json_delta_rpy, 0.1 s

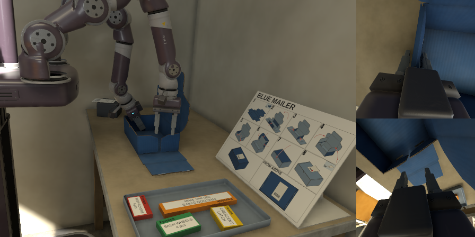R 435 -174 910, -1 1 -100, 94 -35 -2, 48. L 424 123 830, 51 20 -83, 1 -97 -23, 30. Base. Camera 119 -1038 1235, 37 88 -29, 93 -37 8

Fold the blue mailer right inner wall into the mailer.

{"right": {"position": {"x": 0.8, "y": -17.4, "z": -2.1}, "rotation": {"roll": -0.2, "pitch": -0.2, "yaw": -8.1}, "grip": 0.36}}
